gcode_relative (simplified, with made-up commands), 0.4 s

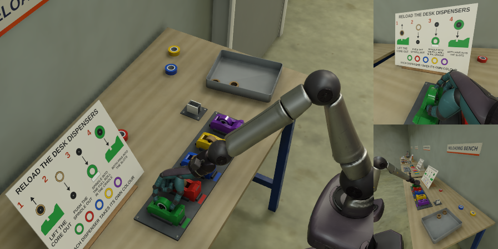R 560 329 60, 0 64 -77, 100 0 0, 28, tips 15 16 125, 15 74 125, 7 45 63, -10 43 56, -22 42 50. Base. Camera -3 1179 1440, 35 -61 -72, -87 -50 0

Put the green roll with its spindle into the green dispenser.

G91 G1 X-0.1 Y0.7 Z-0.4 A0.1 B0.1 C0.0 S14.1
M100 (thumb) -2.3 -14.0 2.0
M100 (index) -1.5 12.7 3.1
